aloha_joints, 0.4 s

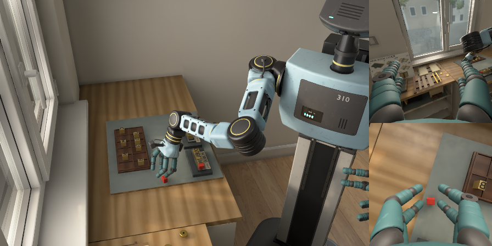R joints 76 -20 113 123 -37 -73 1, 335 -492 72, 37 -19 -91, -46 -89 0, 28, tips 19 -22 131, 19 22 131, -19 22 131, -19 -22 131. L joints -4 19 22 139 -86 75 -136, 406 152 378, 47 -88 -7, -88 -46 -14, 112, tips 19 66 131, 19 -66 131, -19 -66 131, -19 66 131. Torso joints 703. Base. Camera 1164 156 1039, -68 -44 -58, -54 84 0
[-0.072, 0.324, 0.386, 2.422, -1.500, 1.301, -2.370, 1.00, 0.019, 0.066, 0.131, 0.019, -0.066, 0.131, -0.019, -0.066, 0.131, -0.019, 0.066, 0.131, 1.327, -0.342, 1.980, 2.145, -0.652, -1.276, 0.012, 0.25, 0.019, -0.022, 0.131, 0.019, 0.022, 0.131, -0.019, 0.022, 0.131, -0.019, -0.022, 0.131, 0.703, 0.000, 0.000, 0.000]

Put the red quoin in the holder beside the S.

[-0.072, 0.323, 0.385, 2.421, -1.501, 1.301, -2.370, 1.00, 0.019, 0.066, 0.131, 0.019, -0.066, 0.131, -0.019, -0.066, 0.131, -0.019, 0.066, 0.131, 1.346, -0.325, 2.043, 2.122, -0.631, -1.212, 0.003, 0.25, 0.019, -0.022, 0.131, 0.019, 0.022, 0.131, -0.019, 0.021, 0.131, -0.019, -0.022, 0.131, 0.703, 0.000, 0.000, 0.000]
